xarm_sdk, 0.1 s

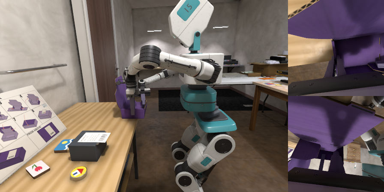R 403 -82 835, -14 89 -44, -99 -15 0, 0. L 457 99 842, 0 0 -100, 0 -100 0, 8. Base. Camera 295 1005 1206, 9 -96 -27, -100 -8 -4
right.set_servo_cartesian([403.1, -81.7, 835.3, 179.9, 64.0, -81.3])
right.set_gripper_position(0)
left.set_servo_cartesian([456.7, 98.8, 842.0, -179.8, 0.1, -0.3])
left.set_gripper_position(54)
base.move(0.0, 0.0, 0.0)

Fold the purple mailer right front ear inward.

right.set_servo_cartesian([399.9, -80.3, 834.4, 179.9, 63.9, -80.9])
left.set_servo_cartesian([455.3, 98.9, 834.2, -180.1, 0.1, 0.1])
left.set_gripper_position(2)
